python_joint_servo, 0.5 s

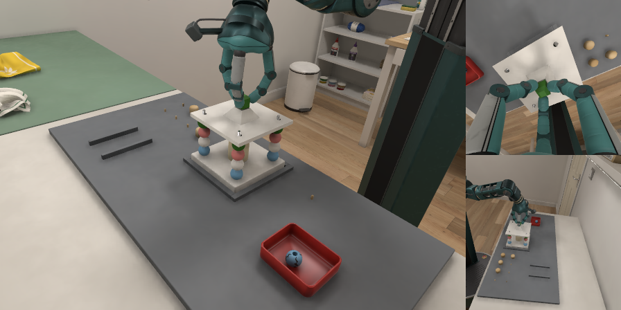R joints -32 12 100 26 -82 140, 404 256 178, 0 0 -100, -26 -96 0, 20, tips 0 -19 152, 14 8 151, -17 10 152. Torso joints 836. Base. Camera 425 835 429, -1 -83 -56, -100 -2 5
arm.servo_j([-0.554, 0.204, 1.749, 0.456, -1.423, 2.448])
arm.gripper.move(0.020)
arm.move_thumb(0.000, -0.019, 0.152)
arm.move_index(0.014, 0.008, 0.151)
arm.move_middle(-0.017, 0.010, 0.152)
torso.move(0.836)
base.move(0.000, 0.000, 0.000)

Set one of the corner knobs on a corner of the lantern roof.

arm.servo_j([-0.516, 0.238, 1.827, 0.473, -1.541, 2.464])
arm.gripper.move(0.038)
arm.move_thumb(0.000, -0.027, 0.152)
arm.move_index(0.023, 0.013, 0.152)
arm.move_middle(-0.024, 0.014, 0.152)
